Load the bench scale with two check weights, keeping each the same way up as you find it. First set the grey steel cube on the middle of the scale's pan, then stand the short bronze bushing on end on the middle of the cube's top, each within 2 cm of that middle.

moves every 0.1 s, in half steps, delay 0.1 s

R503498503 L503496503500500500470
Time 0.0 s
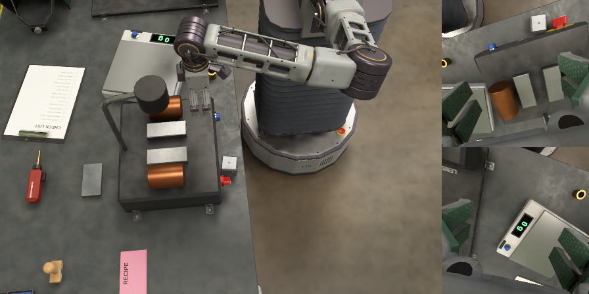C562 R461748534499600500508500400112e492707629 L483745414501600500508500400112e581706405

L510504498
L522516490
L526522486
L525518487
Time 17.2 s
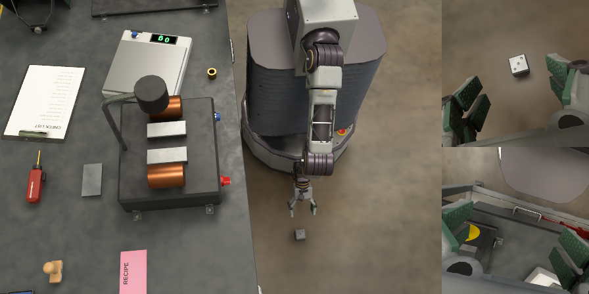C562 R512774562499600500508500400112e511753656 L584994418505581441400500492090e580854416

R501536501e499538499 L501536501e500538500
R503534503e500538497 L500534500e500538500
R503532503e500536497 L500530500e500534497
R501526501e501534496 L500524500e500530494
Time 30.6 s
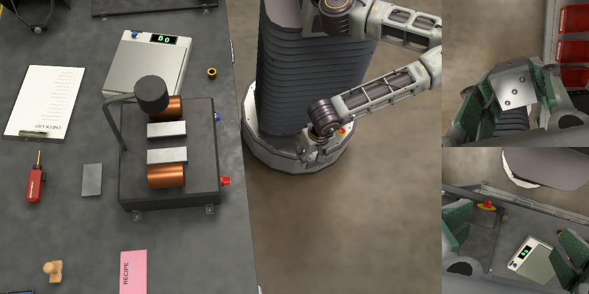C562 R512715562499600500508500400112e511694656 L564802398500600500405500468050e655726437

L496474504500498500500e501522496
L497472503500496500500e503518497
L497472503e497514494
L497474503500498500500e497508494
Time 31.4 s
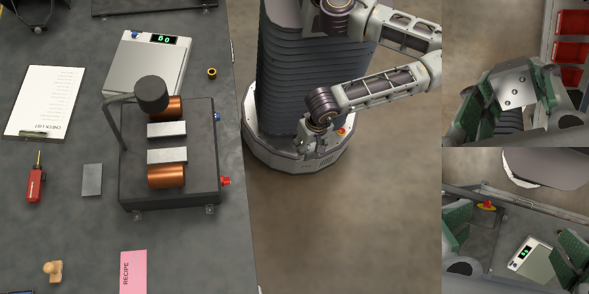C562 R512715562499600500508500400112e511695656 L557784401500600500408500460050e654730434

L436422544500486500500e456492447
L426442552500488500500
L421460558500488500500
L417474562501486501500
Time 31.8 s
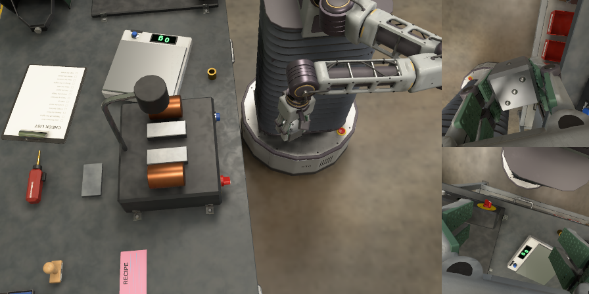C562 R512715562499600500508500400112e511694656 L540773413501600500413500451050e642727421

L415484566501486501500
L417492565501488501500
L417494565501488501500e396516438
L421494563500486503500
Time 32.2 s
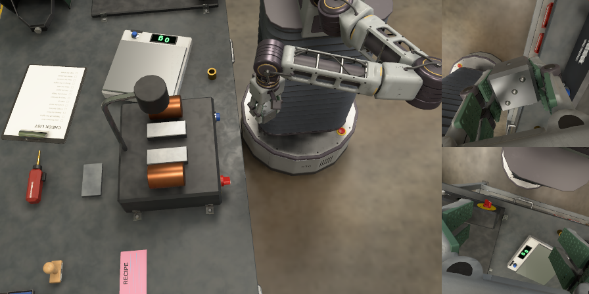C562 R512715562499600500508500400112e511694656 L523772425501600500418501443050e621728407

L424494560499488501500
L426494557500490500500
L429496554501488501500
L429496554501488501500
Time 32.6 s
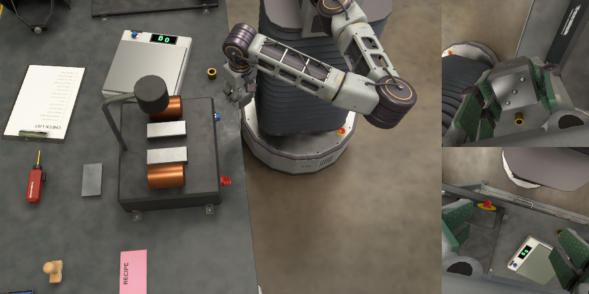C562 R512715562499600500508500400112e511694656 L506772437501600500423501436050e597734399

L429496554499488501500
L429496554499490501500
Re497502497 L423498555501490501500e388528507
L416500559501488501500e386516515
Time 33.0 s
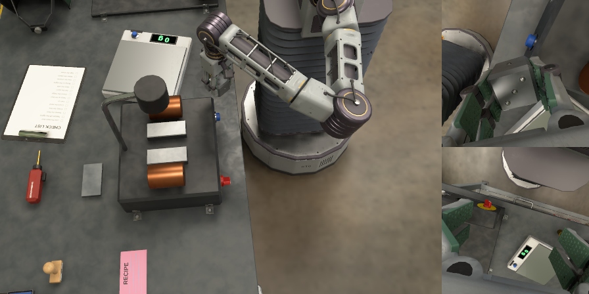C562 R512715562499600500508500400112e511694656 L487773450501600500430501429050e572742398

L407500564500486503500e375512527
L407502564499486501500
L409502558500486503500
L408502557500486503500
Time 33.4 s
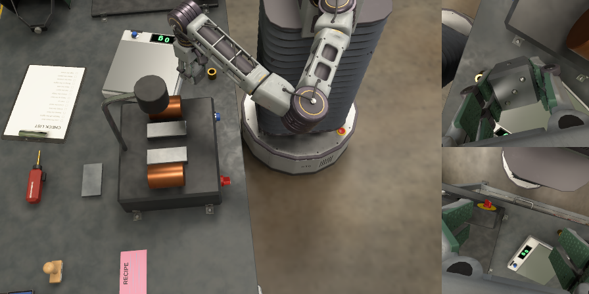C562 R512715562499600500508500400112e511694656 L466775464501600500438501421050e547745405

L409504555500486503500
L411504557499488501500
L409506555500488503500
L411510554500488503500e425500564
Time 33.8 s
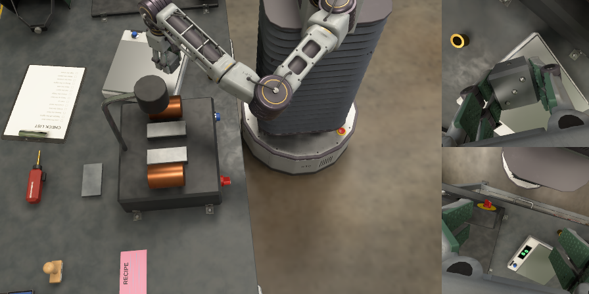C562 R512715562499600500508500400112e511694656 L447776475501600500446500416050e526747418

L415518552500492503500e432498566
L416526551500496503500e437502570
L437532537500498503500e456510555
L466534520500498503500e479512529
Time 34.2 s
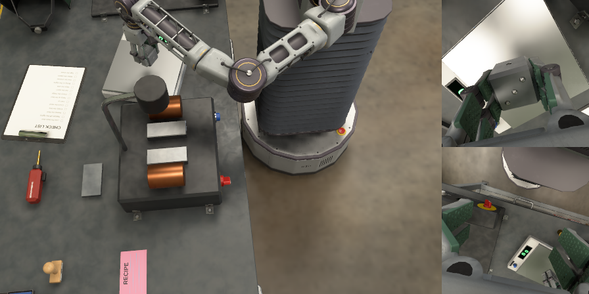C562 R512715562499600500508500400112e511694656 L430783485501600500449501414050e513747432

L489526506e493510510
L500508497
hold
hold
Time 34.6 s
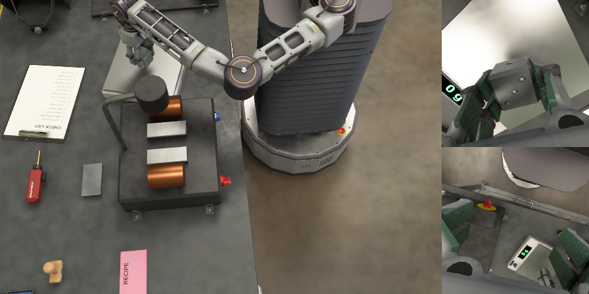C562 R512715562499600500508500400112e511694656 L428787486500600500450500414050e512749433

hold
hold
hold
L504496501
hold
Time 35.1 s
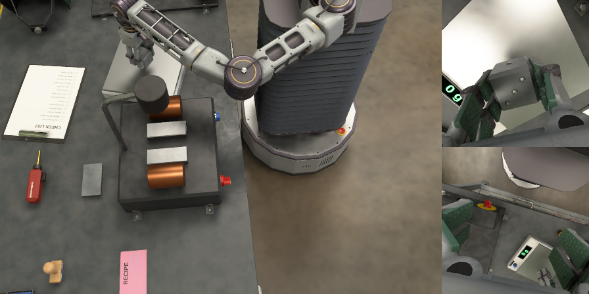C562 R512715562499600500508500400112e511694656 L428787486500600500450500414050e512749433

L504494501
hold
hold
L501508501
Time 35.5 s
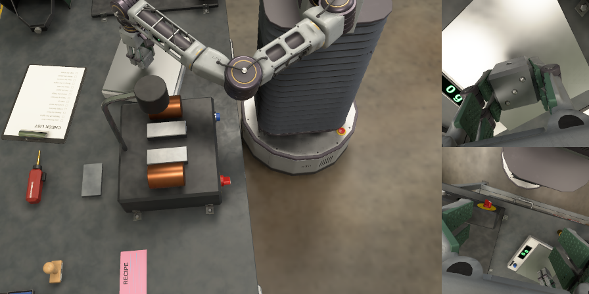C562 R512715562499600500508500400112e511694656 L428787486500600500450500414050e513749433

L499520501
L499524501
L500518503
L501512501
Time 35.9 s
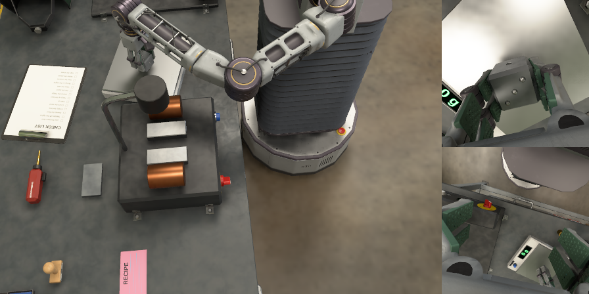C562 R512715562499600500508500400112e511694656 L428793486500600500450500414050e513751433

L501506501
L503502500
L504502501500500500524
hold
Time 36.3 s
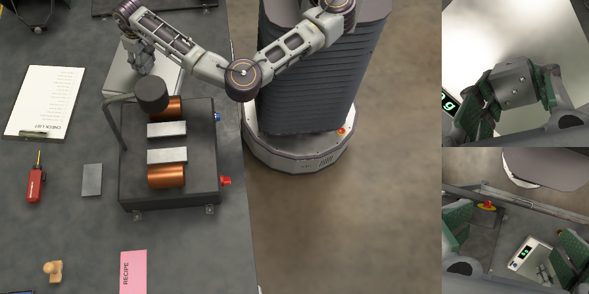C562 R512715562499600500508500400112e511694656 L428795486500600500450500414054e513752433

hold
hold
hold
L501498501503500506500
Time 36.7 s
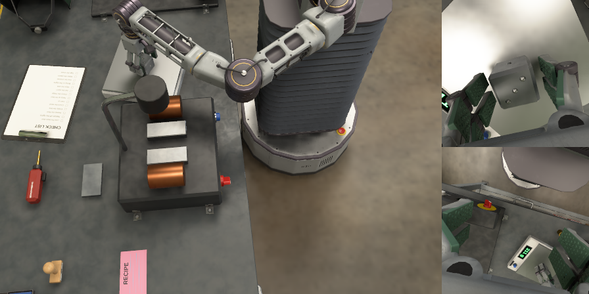C562 R512715562499600500508500400112e511694656 L428795486500600500450500414074e513752433

L503496500508500512500
L504494498511500521500
L506494500515500528500
L507496498518500530500
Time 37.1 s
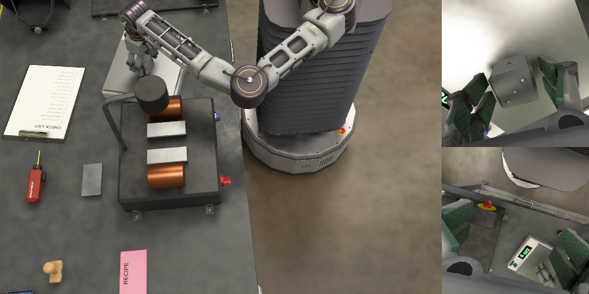C562 R512715562499600500508500400112e511694656 L428794486482598510450500414074e520755426

L506494497518500530500
L506494500518500530500
L506494500517500532500e553508459
L506492500517500532500
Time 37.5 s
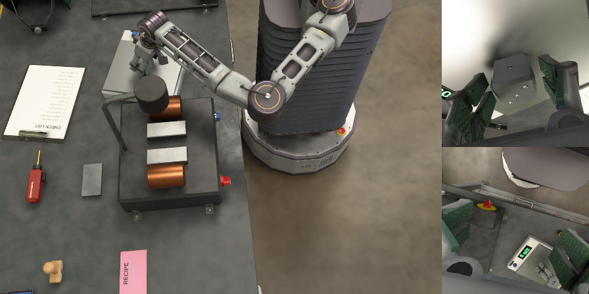C562 R512715562499600500508500400112e511694656 L429794486463590521450500414074e532757415

L506492500518500530500
L506494500517500529500
L507494498515500528500
L504494498512500522500
